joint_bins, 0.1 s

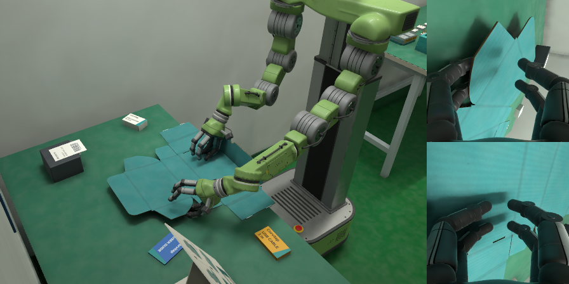R joints -22 -5 46 80 24 -104 46, 601 -31 822, 58 6 -81, 80 9 59, 21, tips 18 -15 144, 18 22 146, -18 22 147, -18 -15 144. L joints 10 39 31 20 71 -73 132, 799 153 844, 58 -59 -56, 39 -40 83, 55, tips 18 35 147, 18 -36 146, -18 -37 146, -18 36 147. Torso joints 583. Base. Camera 1249 985 1830, -45 -65 -62, -83 56 1

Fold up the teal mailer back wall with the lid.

128 128 128 128 128 128 128 68 128 127 128 128 128 128 128 128 128 128 127 128 130 133 122 128 137 122 115 112 128 128 128 128 128 128 128 129 128 128 128 128 128 128 128 128
